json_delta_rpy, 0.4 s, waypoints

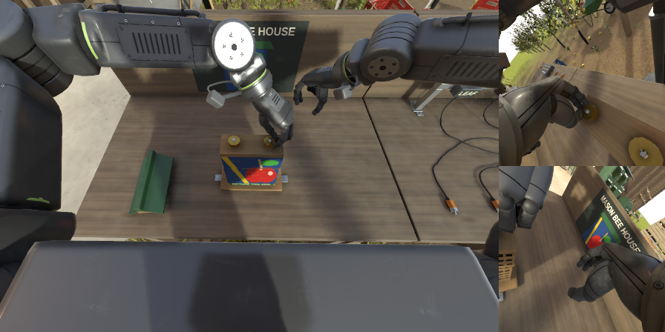R 484 -148 221, 0 1 -100, 77 64 0, 40, tips 12 13 104, 20 65 105, 5 65 105, -9 34 56, -18 33 50. L 377 -53 220, 0 0 -100, 44 90 1, 0, tips 2 -41 98, 20 -53 106, 5 -50 105, -9 -36 48, -18 -35 43. Base. Camera 120 -5 563, 47 1 -88, 1 -100 0

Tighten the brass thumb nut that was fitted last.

{"right": {"position": {"x": -1.3, "y": 2.8, "z": 1.1}, "rotation": {"roll": -0.1, "pitch": -0.1, "yaw": 0.0}, "thumb": {"thumb_x": -0.7, "thumb_y": -0.6, "thumb_z": 0.0}, "index": {"index_x": 0.0, "index_y": 0.7, "index_z": -0.5}, "ring": {"ring_x": 0.0, "ring_y": 0.0, "ring_z": 0.2}, "little": {"little_x": -0.5, "little_y": 0.1, "little_z": -0.7}}, "left": {"position": {"x": -2.9, "y": 5.8, "z": 18.4}, "rotation": {"roll": 0.1, "pitch": 0.1, "yaw": 0.1}, "grip": 0.17, "thumb": {"thumb_x": 10.3, "thumb_y": 16.2, "thumb_z": 6.2}, "index": {"index_x": 0.6, "index_y": -1.7, "index_z": 0.1}, "middle": {"middle_x": -0.1, "middle_y": -3.4, "middle_z": 0.6}, "ring": {"ring_x": -0.1, "ring_y": 0.7, "ring_z": 2.3}, "little": {"little_x": 0.0, "little_y": 0.9, "little_z": 2.7}}, "base": {"forward": -0.1, "left": 0.5, "turn_left": 0.1}}
